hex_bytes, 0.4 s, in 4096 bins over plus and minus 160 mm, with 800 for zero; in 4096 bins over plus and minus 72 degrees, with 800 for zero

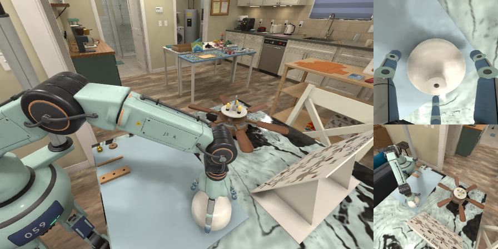R 80 524 305, 1 100 0, 71 0 -71, 142, tips 0 -82 147, 71 41 146, -71 41 147. Base. Camera 574, 0 57 82, 100 0 0

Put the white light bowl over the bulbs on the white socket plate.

8018008B9800800800001800800800800800800800800800800800800
